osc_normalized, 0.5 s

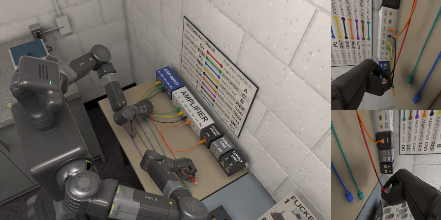R 412 -234 89, 23 -67 -71, 96 26 7, 0, tips 13 36 124, 16 57 125, 6 43 69, -10 41 61, -21 40 55. L 411 205 88, 24 66 -71, -96 26 -7, 0, tips 14 -35 124, 16 -56 126, 6 -44 68, -10 -40 61, -21 -40 55. Base. Camera 80 -592 1209, 30 52 -80, 87 -49 0

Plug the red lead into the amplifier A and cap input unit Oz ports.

[-0.110, 0.461, 0.158, 0.005, -0.002, 0.409, 0.99, 0.000, -0.041, 0.017, -0.008, 0.042, 0.019, 0.001, 0.002, -0.028, 0.001, -0.001, -0.023, -0.005, 0.005, -0.022, -0.110, 0.203, 0.163, 0.003, 0.005, -0.397, 1.00, 0.004, 0.031, 0.012, 0.001, -0.019, 0.011, 0.001, -0.005, -0.025, -0.002, -0.007, -0.016, -0.004, -0.006, -0.015, 0.000, 0.000, 0.000]
